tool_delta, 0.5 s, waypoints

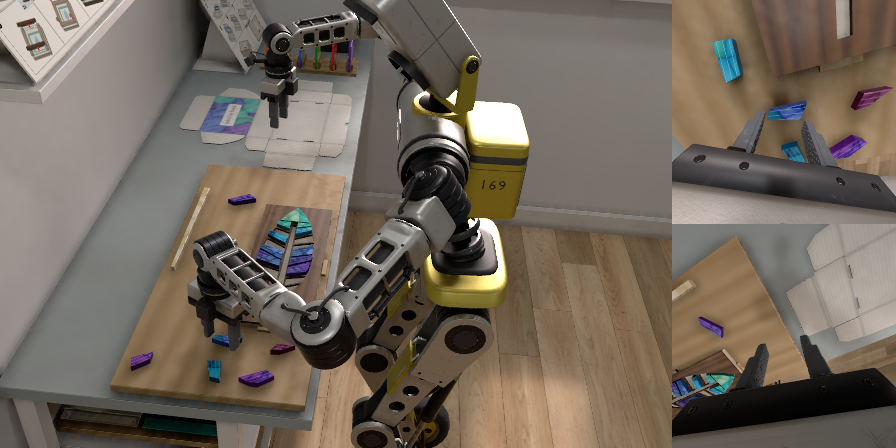R -111 927 1669, 0 100 0, 34 0 94, 45. L -184 1048 1026, 0 100 -1, 83 -1 -56, 52. Base. Camera 1097, 2 60 80, 100 -3 0

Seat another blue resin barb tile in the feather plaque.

R500500500 L500500510 B500500500
